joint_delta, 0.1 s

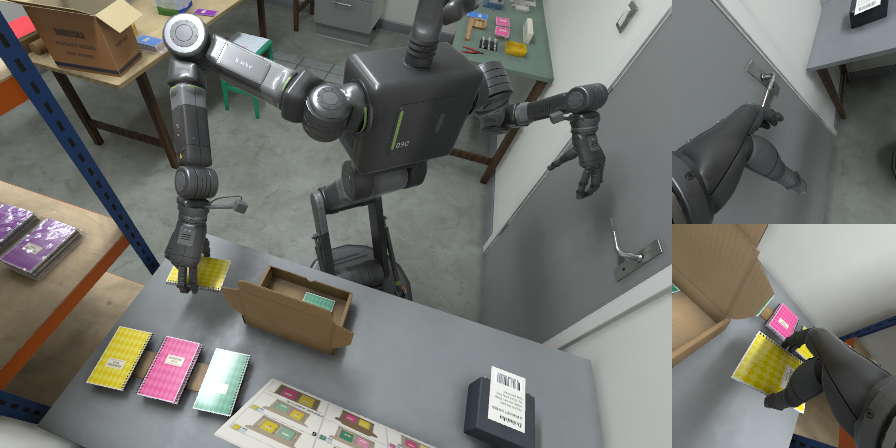R joints 70 137 -109 127 44 -24 49, 124 -578 943, -2 -7 -100, 87 -50 1, 83, tips 15 -1 125, 24 97 126, 7 97 125, -10 43 56, -22 42 51. L joints -28 41 65 139 72 -98 3, 225 441 1046, 0 0 -100, -100 0 0, 96, tips 15 12 123, 21 -106 124, 4 -106 125, -13 -107 122, -28 -104 102. Torso joints 360. Base. Camera 616 -478 1689, -55 28 -79, 37 93 8

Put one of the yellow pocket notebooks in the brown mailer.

R359499512529516682388485t500518501i499493501m500492500r500499501l500500500 L500500499500500500501500 B500500500
